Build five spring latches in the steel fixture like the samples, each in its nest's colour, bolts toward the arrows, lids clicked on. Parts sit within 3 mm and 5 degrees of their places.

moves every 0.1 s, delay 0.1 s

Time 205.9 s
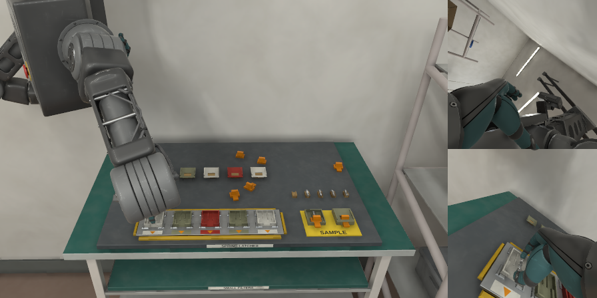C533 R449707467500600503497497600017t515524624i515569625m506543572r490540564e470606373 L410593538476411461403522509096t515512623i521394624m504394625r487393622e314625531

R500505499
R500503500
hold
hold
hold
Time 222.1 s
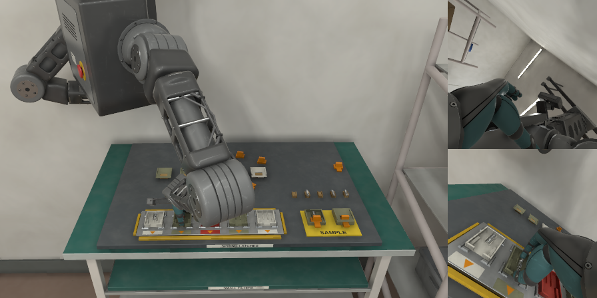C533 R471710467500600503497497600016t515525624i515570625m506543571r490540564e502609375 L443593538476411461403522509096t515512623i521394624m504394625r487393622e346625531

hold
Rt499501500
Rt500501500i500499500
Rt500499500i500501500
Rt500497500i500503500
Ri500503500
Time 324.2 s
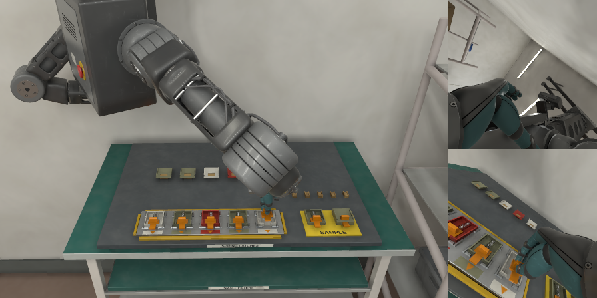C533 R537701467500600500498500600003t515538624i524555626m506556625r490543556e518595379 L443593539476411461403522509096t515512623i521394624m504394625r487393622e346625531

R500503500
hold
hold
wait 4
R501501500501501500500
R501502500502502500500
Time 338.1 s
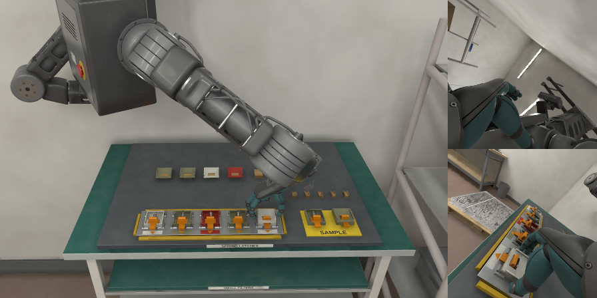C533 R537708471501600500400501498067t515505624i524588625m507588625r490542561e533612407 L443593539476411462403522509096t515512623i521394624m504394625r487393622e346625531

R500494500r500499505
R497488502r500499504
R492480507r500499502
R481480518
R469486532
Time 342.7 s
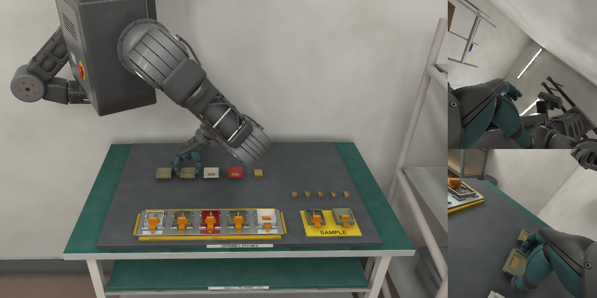C533 R470712533501600500400501498051t515514624i523580625m506580625r490540562e518635457 L443593539476411462403522509096t515512623i521394624m504394625r487393622e346625531

R502487496r500500497
R507476490
R516472478
R527475464i499491499r500501498e524484461
R534484451e523481450
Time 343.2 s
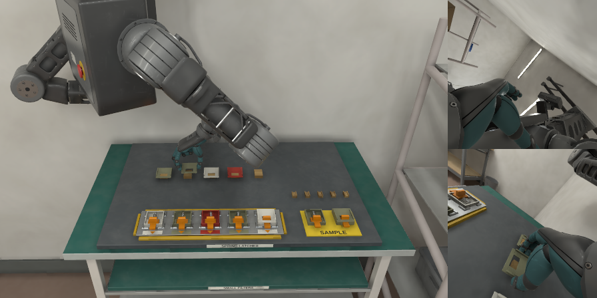C533 R475702526501600500400501498051t515514624i524580625m506580625r490540558e526630447 L443593539476411461403522509096t515512623i521394624m504394625r487393622e346625531

R539493445e518480445
R540499444r500501499e512479444
R540501444
R540501443
R540501443499501501500r500501499
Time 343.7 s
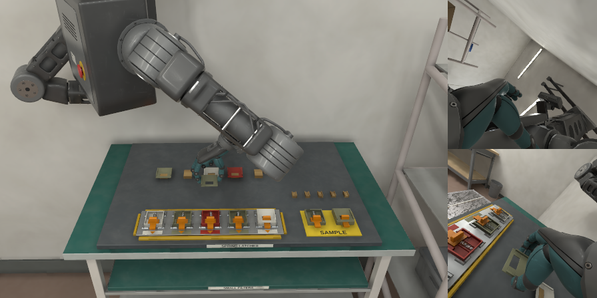C533 R496699498501600500400501498051t515514624i524580625m506580625r490542557e532619417 L443593539476411461403522509096t515512623i521394624m504394625r487393622e346625531

R539501445
R536503450
R528506460
R518509474
R509509487
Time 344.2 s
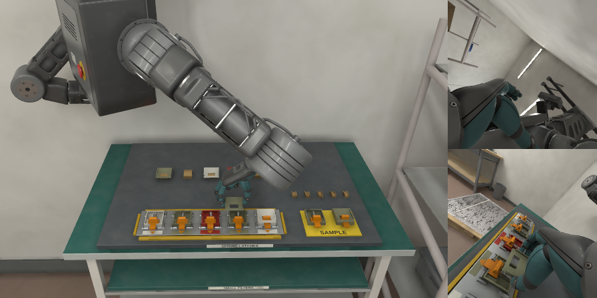C533 R514700472500600500400500499051t515514624i524580625m506580625r490543556e530609400 L443593538476411461403522509096t515512623i521394624m504394625r487393622e346625531

R504506495
R501503499
hold
hold
hold
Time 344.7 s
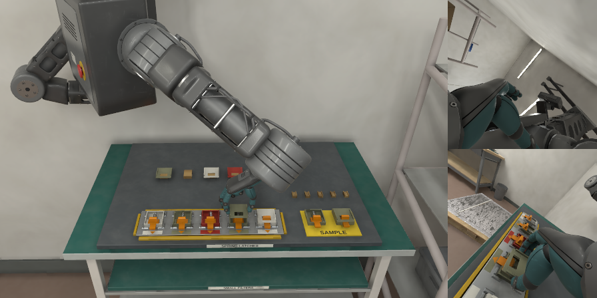C533 R515703470500600500400500499051t515514624i524580625m506580625r490543556e530609400 L443593539476411462403522509096t515512623i521394624m504394625r487393622e346625531

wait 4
R500501500
R499503500
R499506500499499499500
R499508500e503501505
R499510501
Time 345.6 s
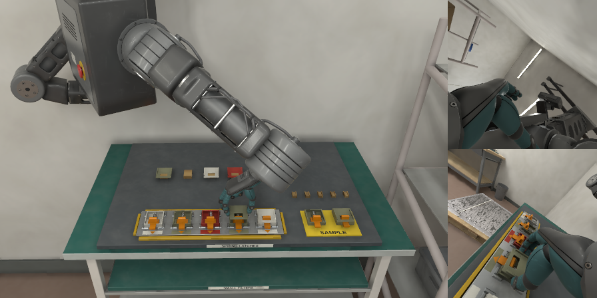C533 R515705470501600499400501498051t515514624i524580625m506580625r490543556e530610401 L443593539476411462403522509096t515512623i521394624m504394625r487393622e346625531

R500509500
R500507499
R500504500
hold
hold
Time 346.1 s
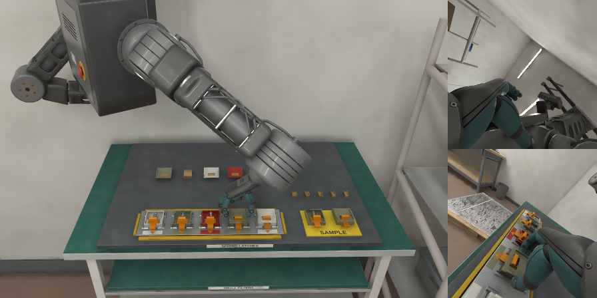C533 R515708470501600499400501498052t515513624i524580625m506580625r490543556e530611403 L443593539476411462403522509096t515512623i521394624m504394625r487393622e346625531

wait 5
Rt500509499i499495499m500496499
Rt500499500i500499500m500499500
Rt500498500i500502500m500502500
Rt500496500i500504500m500504500
Rt500493500i500508500m500508500r500499502
Rr500499505
Rt500496500i500504500m500504500r500499506
Rt500499500r500499505
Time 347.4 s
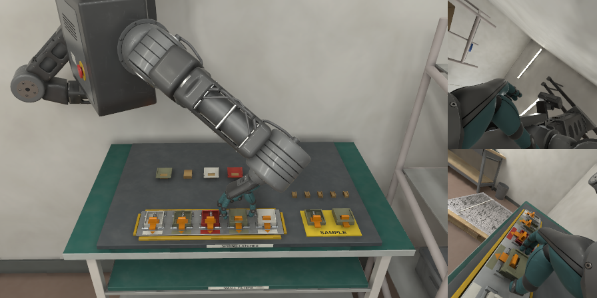C533 R515708470501600499400501498067t515505624i524588625m507588625r490542560e530611403 L443593539476411462403522509096t515512623i521394624m504394625r487393622e346625531

R500499500r500499505
R500496500t500501500r500499504
R500489502r500499503
R500481508
R501480520r500500501
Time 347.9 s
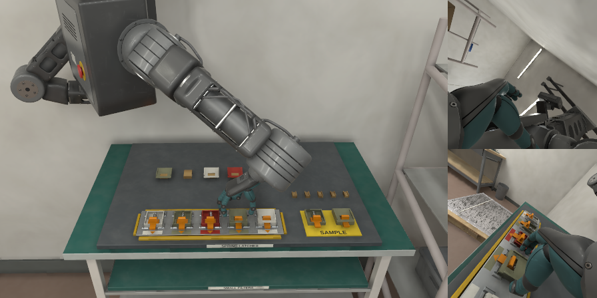C533 R515704472501600499400501498067t515506624i524588625m507588625r490540565e531610402 L443593539476411462403522509096t515512623i521394624m504394625r487393622e346625531

R501484537
R500491552
R499496562
R499499566501500500500
R499500566e505514558
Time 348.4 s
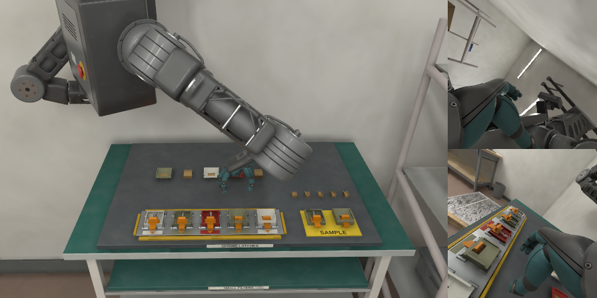C533 R515699499501600499400501498067t515506624i524588625m507588625r490540566e535618422 L443593539476411462403522509096t515512623i521394624m504394625r487393622e346625531

R499500565e502511559
R500500565e498509560
R500504558e493508555
R499509546501500500500e490506546
R499514530
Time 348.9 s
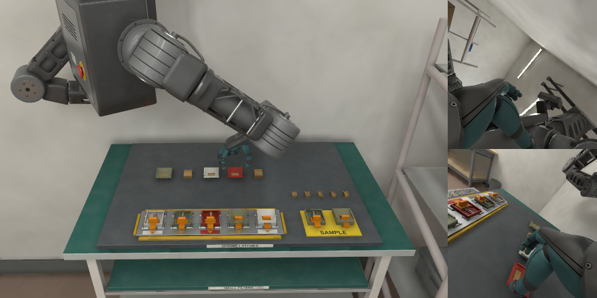C533 R514701530500600500400500498067t515506624i524588625m507588625r490540566e532622452 L443593539476411462403522509096t515512623i521394624m504394625r487393622e346625531

R500516514
R500514504
R501508500
R500503500
hold
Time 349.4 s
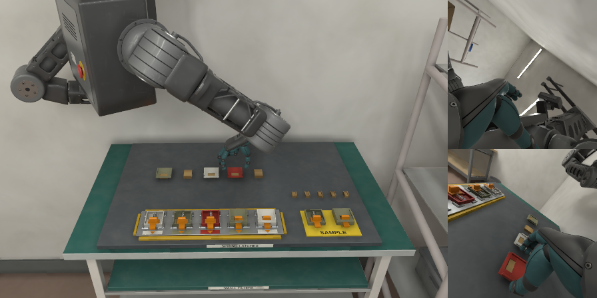C533 R514706534500600500400500498067t515506624i524588625m507588625r490540566e530624458 L443593539476411462403522509096t515512623i521394624m504394625r487393622e346625531

hold
hold
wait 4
R500502500500501500500
R500505500
R500510500
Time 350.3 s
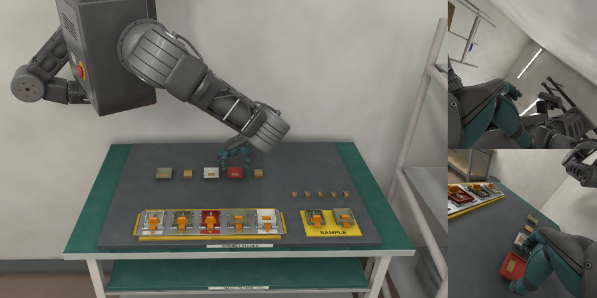C533 R514707534500600500400500499067t515506624i524588625m507588625r490540566e529625458 L443593539476411462403522509096t515512623i521394624m504394625r487393622e346625531

R500513500
R500511500
R500507500
hold
hold
